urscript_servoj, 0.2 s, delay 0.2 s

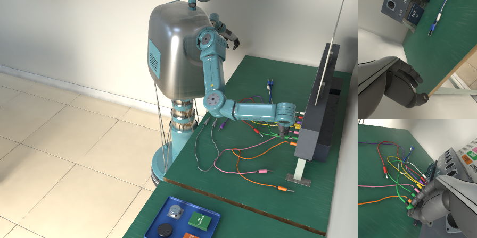R joints -34 51 70 80 97 -98 -84, 210 -633 165, 7 -2 -100, 74 67 3, 7, tips 16 35 124, 20 57 125, 5 57 125. L joints 14 40 -16 133 31 -79 -10, 440 240 133, 23 25 -94, -73 68 0, 25, tips 15 -27 124, 21 -66 125, 4 -67 125. Torso joints 292. Base. Camera -564 -1483 1114, 27 74 -62, 93 -37 -4
servoj([-0.5900, 0.8843, 1.2250, 1.3980, 1.6938, -1.7044, -1.4647]) # right
rq_move(236) # right
set_thumb([0.016, 0.035, 0.124]) # right
set_index([0.020, 0.057, 0.125]) # right
set_middle([0.005, 0.057, 0.125]) # right
servoj([0.2525, 0.6977, -0.2868, 2.3163, 0.5366, -1.3827, -0.1711]) # left
rq_move(189) # left
set_thumb([0.015, -0.027, 0.124]) # left
set_index([0.021, -0.066, 0.125]) # left
set_middle([0.004, -0.067, 0.125]) # left
set_torso([0.292])
set_base([0.000, 0.000, 0.0000])

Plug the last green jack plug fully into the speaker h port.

servoj([-0.5602, 0.9475, 1.1788, 1.3183, 1.7058, -1.7113, -1.4937]) # right
rq_move(255) # right
set_thumb([0.017, 0.052, 0.118]) # right
set_index([0.020, 0.044, 0.120]) # right
set_middle([0.005, 0.051, 0.122]) # right
rq_move(191) # left
set_index([0.021, -0.067, 0.125]) # left
set_base([0.000, 0.000, 0.0002])
